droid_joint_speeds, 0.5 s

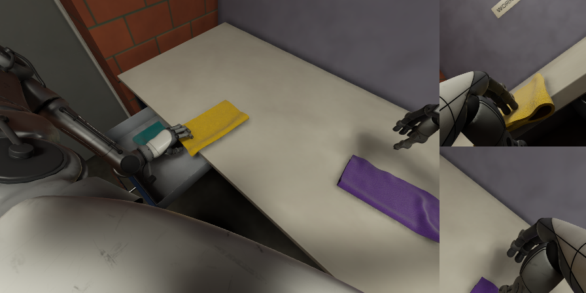R joints 72 87 -74 117 -118 57 -108, 571 -325 1017, 3 10 -99, 98 -20 1, 46, tips 14 20 134, 25 82 135, 6 82 135, -11 82 131. L joints 52 77 -121 133 112 69 -50, 435 303 820, 60 -25 -76, -71 29 -65, 50, tips 13 -18 134, 25 -84 135, 7 -84 135, -11 -83 131. Torso joints 746. Base. Head 22 58. Camera 118 26 1430, 49 20 -85, 37 -93 0

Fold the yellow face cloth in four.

[0.00, 0.00, 0.00, 0.00, 0.00, 0.00, 0.00, 0.56, 0.000, 0.000, 0.000, 0.000, 0.000, 0.000, 0.000, 0.000, 0.000, 0.000, 0.000, 0.000, 0.03, 0.00, 0.02, 0.02, 0.04, -0.02, -0.02, 0.68, 0.002, -0.010, 0.000, 0.000, 0.015, 0.000, 0.000, 0.016, 0.000, 0.000, 0.017, 0.000, 0.000, 0.000, 0.000, 0.000, 0.00, 0.00]
